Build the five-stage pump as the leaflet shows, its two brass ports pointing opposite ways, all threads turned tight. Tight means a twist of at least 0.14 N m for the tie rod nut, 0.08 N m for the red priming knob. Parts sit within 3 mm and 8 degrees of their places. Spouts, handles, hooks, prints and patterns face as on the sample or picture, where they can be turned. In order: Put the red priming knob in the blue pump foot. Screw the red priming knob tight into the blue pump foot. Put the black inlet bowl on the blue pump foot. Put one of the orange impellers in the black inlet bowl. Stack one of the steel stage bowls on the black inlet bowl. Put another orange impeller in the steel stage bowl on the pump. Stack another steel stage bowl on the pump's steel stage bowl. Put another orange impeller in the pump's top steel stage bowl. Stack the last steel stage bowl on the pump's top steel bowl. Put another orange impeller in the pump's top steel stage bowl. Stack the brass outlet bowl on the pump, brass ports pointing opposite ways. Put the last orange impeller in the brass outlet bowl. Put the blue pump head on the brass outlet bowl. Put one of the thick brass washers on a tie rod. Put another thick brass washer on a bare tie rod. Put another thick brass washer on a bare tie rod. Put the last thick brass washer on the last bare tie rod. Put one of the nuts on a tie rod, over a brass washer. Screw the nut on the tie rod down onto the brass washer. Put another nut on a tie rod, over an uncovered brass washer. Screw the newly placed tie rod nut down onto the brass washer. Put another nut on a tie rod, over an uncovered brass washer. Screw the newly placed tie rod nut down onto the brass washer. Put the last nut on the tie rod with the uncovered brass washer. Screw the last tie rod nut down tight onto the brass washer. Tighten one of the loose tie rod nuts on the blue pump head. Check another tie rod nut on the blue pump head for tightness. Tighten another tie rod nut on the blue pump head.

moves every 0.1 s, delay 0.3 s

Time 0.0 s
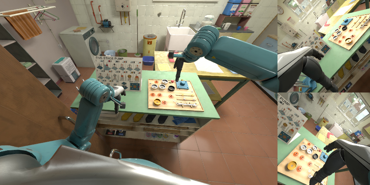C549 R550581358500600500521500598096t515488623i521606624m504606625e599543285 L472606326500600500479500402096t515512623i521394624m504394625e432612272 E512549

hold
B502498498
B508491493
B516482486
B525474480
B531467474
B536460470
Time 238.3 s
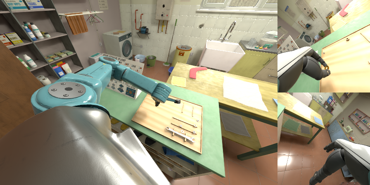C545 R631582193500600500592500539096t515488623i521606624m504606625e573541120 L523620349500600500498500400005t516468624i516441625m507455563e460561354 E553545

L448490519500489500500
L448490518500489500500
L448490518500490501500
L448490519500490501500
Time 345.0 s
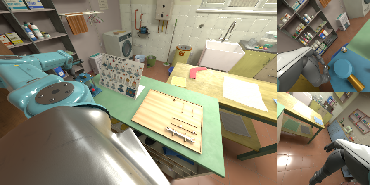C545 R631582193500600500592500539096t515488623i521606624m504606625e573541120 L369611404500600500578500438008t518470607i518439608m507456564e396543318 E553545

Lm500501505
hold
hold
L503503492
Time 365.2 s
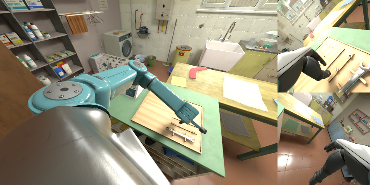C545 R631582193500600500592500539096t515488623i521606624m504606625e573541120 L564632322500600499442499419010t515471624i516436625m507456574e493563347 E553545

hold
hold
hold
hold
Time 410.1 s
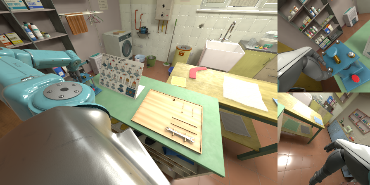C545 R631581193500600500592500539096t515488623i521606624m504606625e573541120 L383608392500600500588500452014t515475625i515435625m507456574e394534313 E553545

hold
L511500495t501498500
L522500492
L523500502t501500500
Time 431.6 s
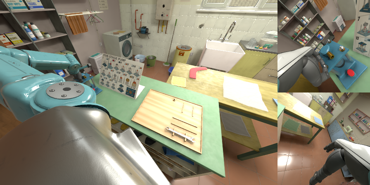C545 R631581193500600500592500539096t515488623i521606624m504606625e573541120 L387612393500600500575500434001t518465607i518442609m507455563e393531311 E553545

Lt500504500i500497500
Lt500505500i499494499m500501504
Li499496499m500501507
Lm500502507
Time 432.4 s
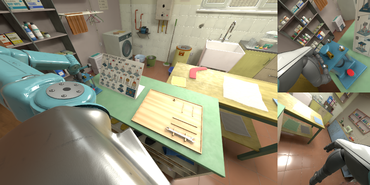C545 R631581193500600500592500539096t515488623i521606624m504606625e573541120 L387612392500600500575500434010t518471607i517435608m507457570e393531311 E553545

hold
hold
L500500500500493500500
L500500500500485500500
L501501500500482500500
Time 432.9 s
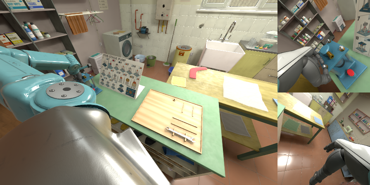C545 R631581193500600500592500539096t515488623i521606624m504606625e573541120 L387612392500600500575500434010t517471607i517435608m507457574e393531311 E553545

L501501500500482500500
L500500500499483501500
L500500500499483501500
L501500500500482500500
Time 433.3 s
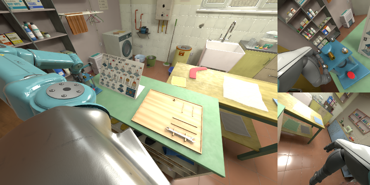C545 R631581192500600500592500539096t515488623i521606624m504606625e573541120 L387612392500600501587500450010t517471607i517435608m507457574e395532314 E553545

L501500500500482500500
L501500500500482500500
L501500500500483500500
L500500500500483500500
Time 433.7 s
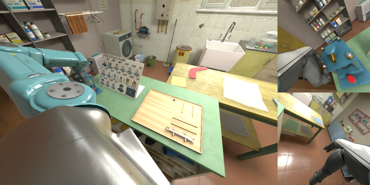C545 R631581192500600500592500539096t515488623i521606624m504606625e573541120 L387612392500600500597500475010t517471607i517435608m507457574e397533320 E553545

L500500500500482500500
L501500500500482500500
L501500500500483500500
L501500500500483500500
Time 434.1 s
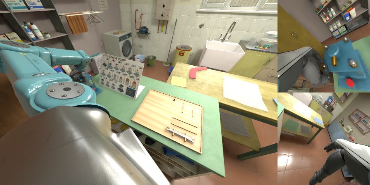C545 R631581193500600500592500539096t515488623i521606624m504606625e573541120 L387612392500600500600500500010t517471607i517435608m507457574e401535325 E553545

L501500500500482500500
L500500501500482500500
L500500501499484500500
L500500500499490500500
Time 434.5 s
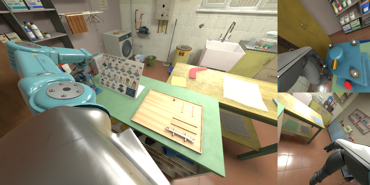C545 R631581193500600500592500539096t515488623i521606624m504606625e573541120 L388612392500600501597500526010t517471607i517435608m507457574e404538330 E553545

hold
hold
hold
hold
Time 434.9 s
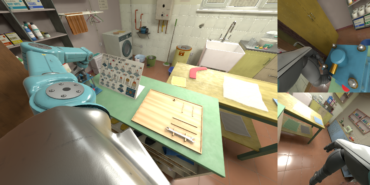C545 R631581192500600500592500539096t515488623i521606624m504606625e573541119 L388612392500600500590500544010t517471607i517435608m507457574e409540335 E553545

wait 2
Lt501495500i501505500
hold
Li500505500
Li501505500
Lt500499500i501505500
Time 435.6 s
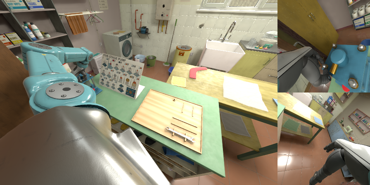C545 R631581193500600500592500539096t515488623i521606624m504606625e573541120 L388612392500600500590500544009t517471607i518436608m507457574e409540335 E553545

Lt499498500i500500499
Lt500502499i500502499
Lt501490494i502512493m500500499
Lm500500497
Lt501490495
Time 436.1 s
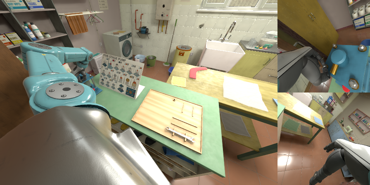C545 R631581193500600500592500539096t515488623i521606624m504606625e573541120 L388612392500600500590500544002t518466607i519441608m507457574e409540335 E553545

Lt501489494i502513492m500500497
Li502514492m500500497
Lt501488493i502514491
Li500515491m500499498
hold
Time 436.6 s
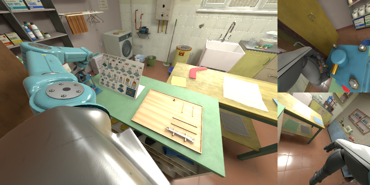C545 R631581193500600500592500539096t515488623i521606624m504606625e573541120 L388612392500600500590500544001t518465606i520442609m507457571e409540335 E553545

Lt502486492i503515490
hold
Lt501485491i502516489m500500499
L501501501
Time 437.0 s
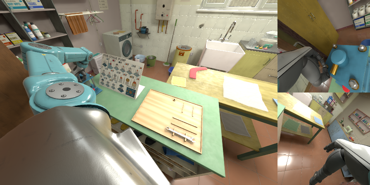C545 R631581193500600500592500539096t515488623i521606624m504606625e573541120 L388612392500600500590500544001t518466606i519443609m507456568e409540335 E553545

hold
Lt502483490i503517488
hold
Li503518487m500500499
Lt502482489
Li504519487
Lt502481488i503520486
hold
Lt503480487i505521485m500500499
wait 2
Lt503479486i505522484
hold
Lt504478485i506523482
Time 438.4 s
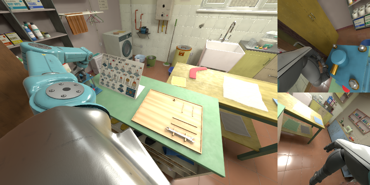C545 R631581193500600500592500539096t515488623i521606624m504606625e573541120 L388612392500600500590500544001t518466606i518442609m507456565e409540335 E553545

hold
Lt504477484m500500499
hold
Lt504476483i506524480
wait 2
L501501500500504500500t504475482i506525479m500499499
L501501500500509500500
L501501500500511500500t504474481i507526478e492501493
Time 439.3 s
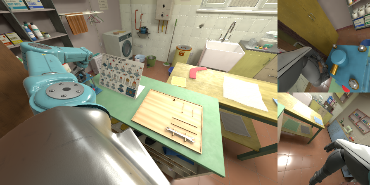C545 R631581193500600500592500539096t515488623i521606624m504606625e573541120 L388612392500600500590500544001t518465606i518442609m507456564e409540335 E553545

L500501500500511500500
L500501500500512500500t504473480i507527477
L500502501500512500500
L500502501500512500500
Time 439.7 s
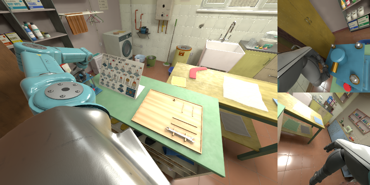C545 R631581193500600500592500539096t515488623i521606624m504606625e573541120 L388612392500600500594500533002t519465606i518442609m507455564e407539332 E553545

L500502501500511500500
L500502501500507500500
hold
L501502501500502500500
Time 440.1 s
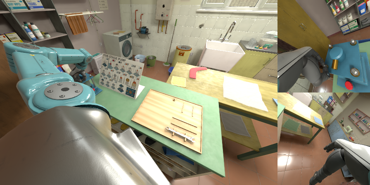C545 R631581193500600500592500539096t515488623i521606624m504606625e573541120 L387612392500600500599500517002t519465606i518442609m507455564e404538329 E553545

hold
hold
L500500501500500500500
hold
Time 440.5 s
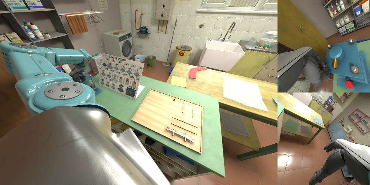C545 R631581193500600500592500539096t515488623i521606624m504606625e573541120 L387611392500600500599500513002t520465606i518442609m507455564e403538328 E553545

Lt502473479i507527476m500500499
hold
L500500500500500500500
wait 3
Lt502473480i507527477
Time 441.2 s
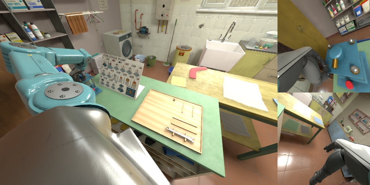C545 R631581192500600500592500539096t515488623i521606624m504606625e573541120 L387611392500600500599500514002t519465607i518442609m507455563e403538328 E553545

Lt500486492i503515491
Lt500501500i500501500
Li500499500
Lt500502500i500498500
Lt500503500i500497500
Lt500504500i499496500
Lt499504500i499493499m500501505
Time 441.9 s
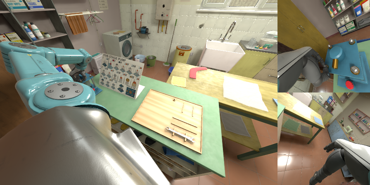C545 R631581192500600500592500539096t515488623i521606624m504606625e573541120 L387611392500600500599500514003t519466607i518442609m507455563e403538328 E553545

Li499495499m500502507
Li500498499m500501508
Lt499500500m500500506
Lm499500505
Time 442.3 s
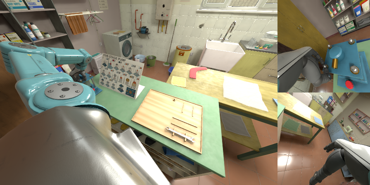C545 R631581192500600500592500539096t515488623i521606624m504606625e573541120 L387611392500600500599500513009t519470607i517436609m507456565e403537328 E553545

hold
hold
L500488501500501500500
L500476502
